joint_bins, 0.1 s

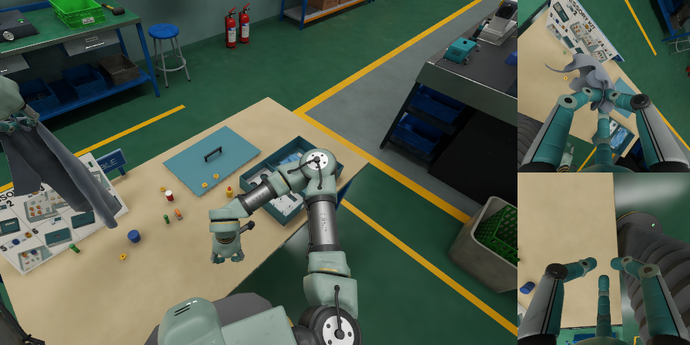R joints 102 26 -112 129 -116 84 89, 364 -91 209, 1 0 -100, -98 22 -1, 25, tips 0 -20 147, 17 10 146, -17 10 146. L joints 133 25 -106 46 -120 118 -11, 639 307 643, 45 11 -89, 87 17 46, 2, tips 0 8 146, 8 -6 145, -8 -5 147. Torso joints 455. Base. Camera 14 -30 1062, 59 -25 -77, -33 -94 5

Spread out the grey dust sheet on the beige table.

128 128 128 128 128 128 128 45 128 128 128 128 128 128 128 128 128 128 128 128 127 128 128 127 63 128 128 128 128 128 128 128 128 128 128 128 128 128
